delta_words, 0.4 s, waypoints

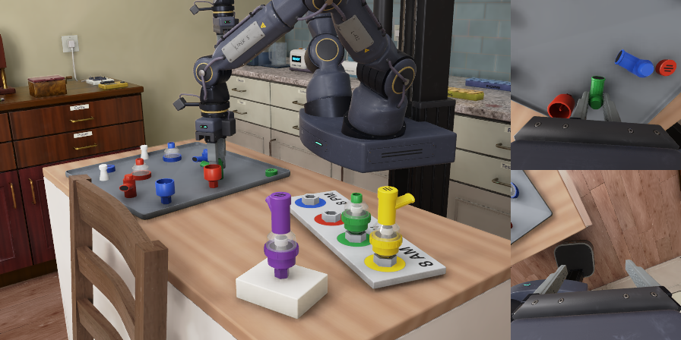R -99 184 1758, 0 100 0, -26 0 97, 110. L -101 384 1260, 0 100 1, 39 0 92, 25. Base. Camera 421, -1 30 95, 100 3 0

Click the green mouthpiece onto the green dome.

R right 0 tipaway 0 L up 9 tipaway 0 close 10 B500500500
